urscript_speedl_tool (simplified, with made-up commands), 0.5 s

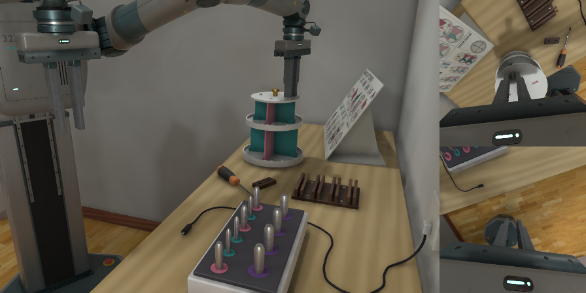R -282 184 671, 0 100 0, -74 0 -67, 22. L 227 224 1183, 0 100 0, -73 0 -69, 17. Base. Camera 456, 0 32 95, 100 1 0

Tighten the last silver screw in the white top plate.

right: speedl(in_tool([0.000, 0.000, 0.000, 0.00, 0.00, 0.00]), a=5)
right: rq_move(211)
left: speedl(in_tool([-0.001, -0.001, 0.000, -0.01, 0.00, -0.09]), a=5)
left: rq_move(255)
set_base([0.000, 0.000, 0.000])
